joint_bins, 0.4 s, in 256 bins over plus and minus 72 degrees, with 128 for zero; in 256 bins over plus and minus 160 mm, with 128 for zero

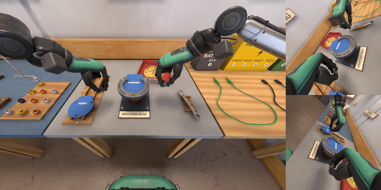R joints 99 56 -71 114 104 -69 -16, 470 -87 131, 1 1 -100, 29 96 1, 5, tips 15 36 124, 24 56 126, 6 54 125, -10 40 60, -21 39 54. L joints 102 73 -74 131 87 -66 21, 450 157 123, 1 0 -100, -78 63 -1, 6, tips 15 -34 125, 24 -56 126, 6 -54 125, -10 -40 59, -21 -40 53. Torso joints 170. Base. Head 0 34. Camera 184 0 371, 68 0 -73, 0 -100 0

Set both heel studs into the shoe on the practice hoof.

130 110 131 105 142 113 98 0 128 130 127 128 128 128 128 128 128 128 129 127 128 129 128 139 110 125 117 118 115 155 0 128 128 128 128 128 128 128 128 128 128 127 127 128 128 128 129 128 128 128 128 128
